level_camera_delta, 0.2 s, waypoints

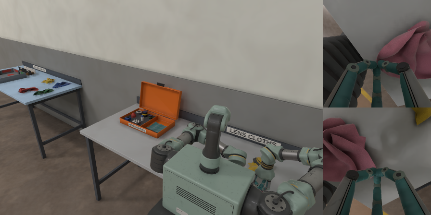R 552 904 880, 2 100 2, 96 -1 -28, 0, tips 0 -9 144, 4 1 142, -6 4 144. L 364 905 836, -3 100 0, 58 2 81, 0, tips 0 10 144, 6 -6 143, -5 -4 142. Base. Camera 966, 0 43 90, 100 -1 0

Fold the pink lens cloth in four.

R499486500500508500500t500511494i488494492m514491490 L496485504501499499499t500490495i489508492m511507493 B500500500
